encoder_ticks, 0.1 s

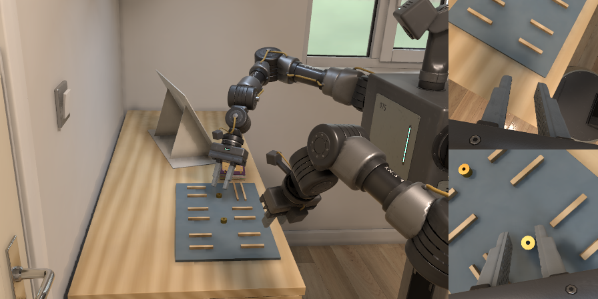R joints 101 51 -114 116 -38 -5 -85, 540 -213 872, 32 48 -82, 83 -55 0, 28. L joints 88 51 -70 122 -71 10 -89, 482 179 976, 14 -55 -82, -97 -26 1, 28. Torso joints 655. Base. Camera 747 1015 1483, -16 -91 -37, -99 16 4
3194,2628,748,3367,1615,1993,1085,28,3045,2625,1253,3437,1237,2163,1032,28,655,0,0,2048

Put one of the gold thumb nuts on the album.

3199,2628,744,3369,1616,1995,1087,28,3048,2625,1254,3437,1235,2166,1033,28,653,0,0,2048
